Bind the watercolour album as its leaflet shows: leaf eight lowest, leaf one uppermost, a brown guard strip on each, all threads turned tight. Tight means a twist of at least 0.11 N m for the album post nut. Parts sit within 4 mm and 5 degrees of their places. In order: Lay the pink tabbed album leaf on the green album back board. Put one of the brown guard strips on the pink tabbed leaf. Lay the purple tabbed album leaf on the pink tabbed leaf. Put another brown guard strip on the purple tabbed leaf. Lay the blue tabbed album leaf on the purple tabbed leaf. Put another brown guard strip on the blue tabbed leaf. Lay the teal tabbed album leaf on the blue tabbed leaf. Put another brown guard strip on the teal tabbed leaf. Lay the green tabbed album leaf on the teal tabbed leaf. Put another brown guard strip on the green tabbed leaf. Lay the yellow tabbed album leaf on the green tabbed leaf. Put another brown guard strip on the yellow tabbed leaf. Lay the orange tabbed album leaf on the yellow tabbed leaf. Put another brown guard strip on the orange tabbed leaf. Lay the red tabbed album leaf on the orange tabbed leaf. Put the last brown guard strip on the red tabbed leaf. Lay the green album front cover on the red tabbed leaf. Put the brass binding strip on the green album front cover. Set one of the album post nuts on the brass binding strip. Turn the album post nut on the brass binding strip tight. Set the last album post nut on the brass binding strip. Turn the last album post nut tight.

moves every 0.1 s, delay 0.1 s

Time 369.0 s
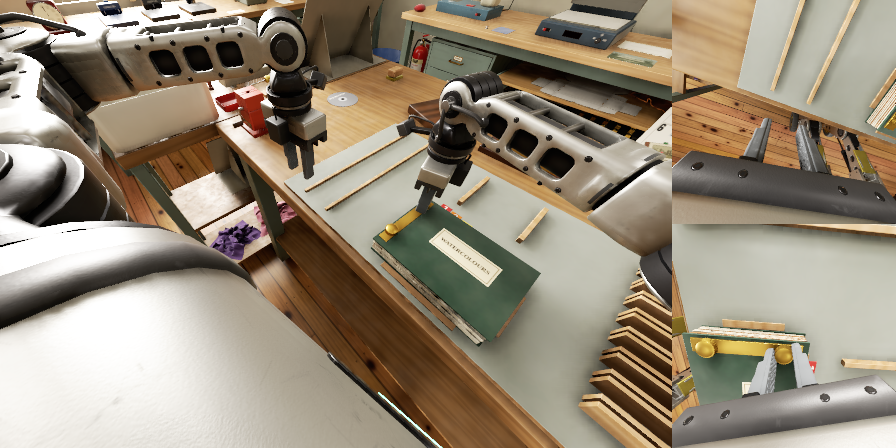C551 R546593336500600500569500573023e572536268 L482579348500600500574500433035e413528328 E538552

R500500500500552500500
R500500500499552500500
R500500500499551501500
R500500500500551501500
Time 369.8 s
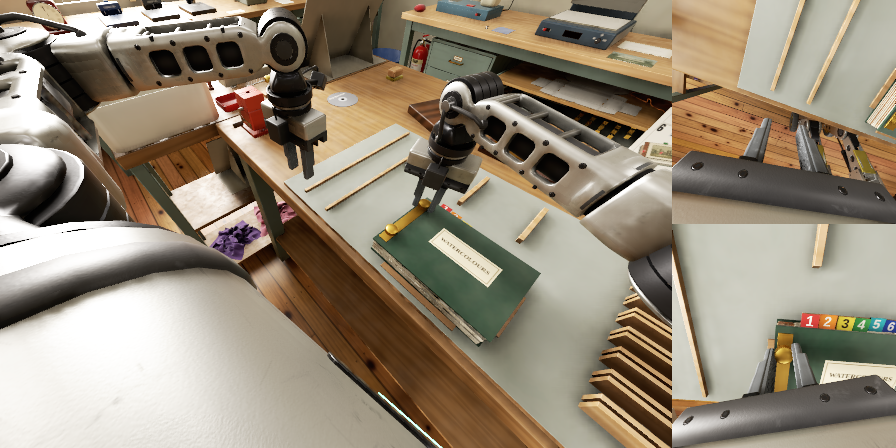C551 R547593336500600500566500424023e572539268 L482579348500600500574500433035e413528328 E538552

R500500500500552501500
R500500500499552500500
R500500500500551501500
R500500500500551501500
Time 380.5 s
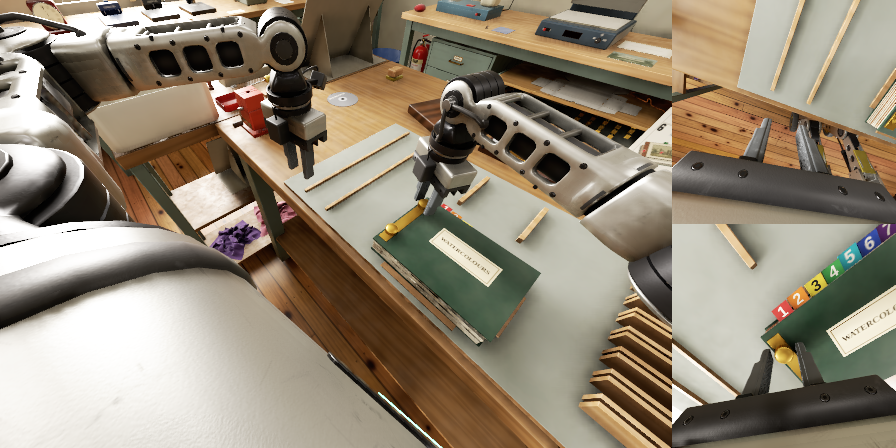C551 R547593336499600500545501410033e572538268 L482579348500600500574500433035e413528328 E538552

R500500500500449499500
R500500500501448499500
R500500500501448500500
R500500500500449500500
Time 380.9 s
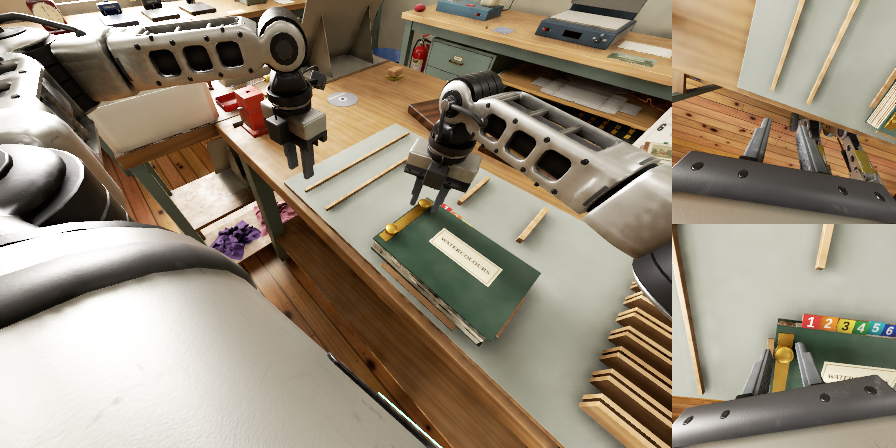C551 R546593336500600501598501478033e573537268 L482579348500600500574500433035e413528328 E538552

R500500500500449500500
R500500500500448500500
R501500500500448499500
R500500500500449499500e499501500
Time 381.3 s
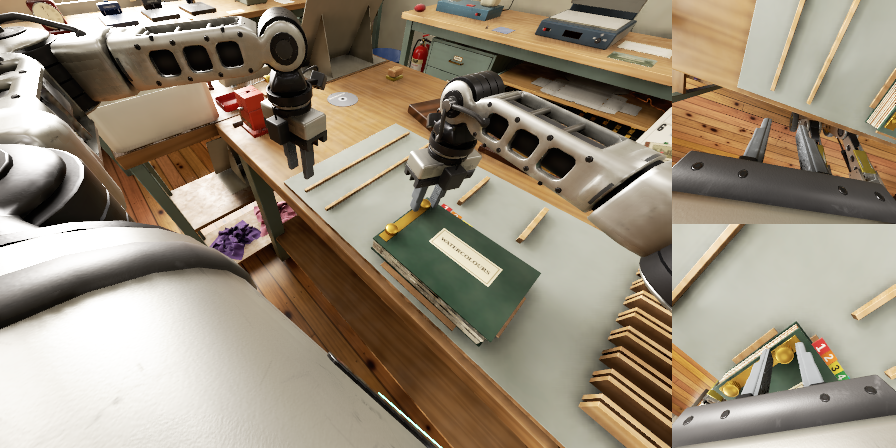C551 R547593336500600500585500553033e572536268 L482579348500600500574500433035e413528328 E538552

R499500500500449500500
R499500500500449500500
R500499500501448500500
R500500500500448500500
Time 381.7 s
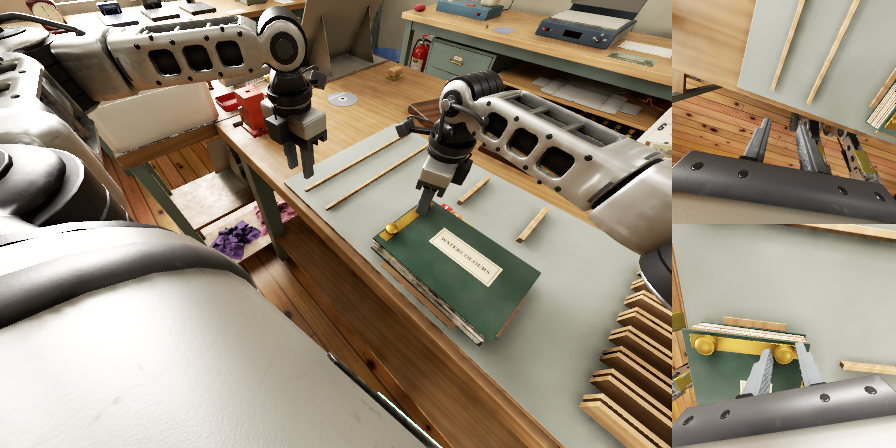C551 R546592336500600500532500595033e573536268 L482579348500600500574500433035e413528328 E538552

R501501500500449500500
R500500500500449500500
R500500500500448500500
R500500500500448500500
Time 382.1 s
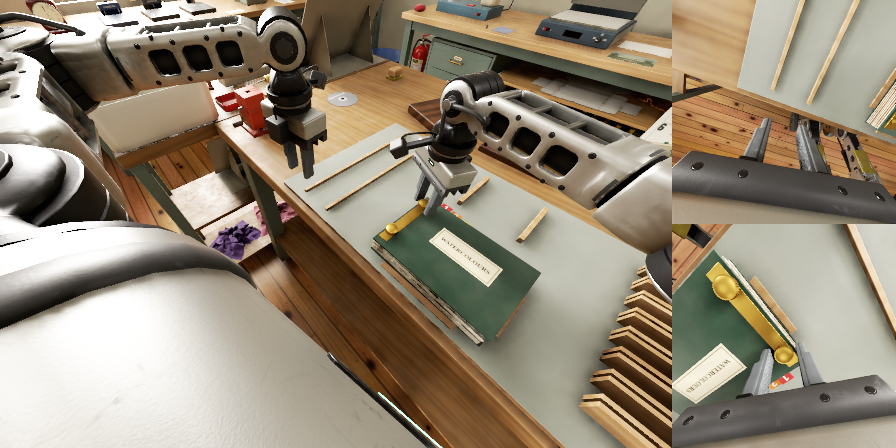C551 R547592336499600500455500589033e572535268 L482579348500600500574500433035e413528328 E538552

R500500500501449500500
R500500500501449499500
R500500500500449499500
R500500500500453500500
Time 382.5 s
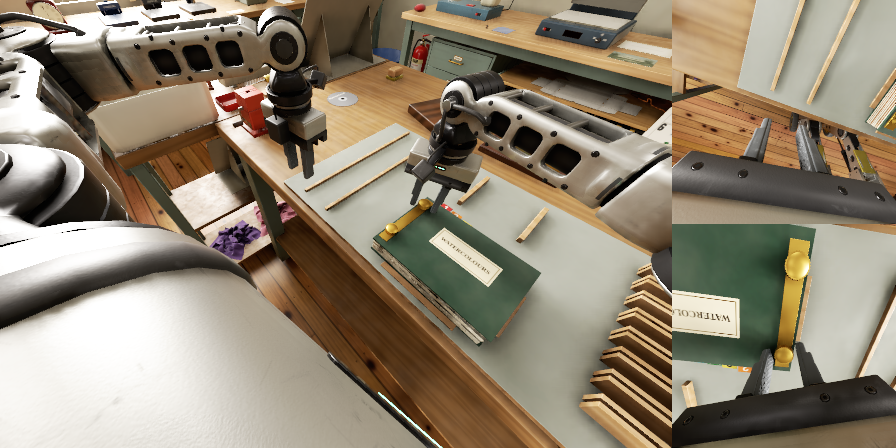C551 R546592336500600501405500532033e573534268 L482579348500600500574500433035e413528328 E538552

R500500500500472500500
hold
R500500500500499500500
hold
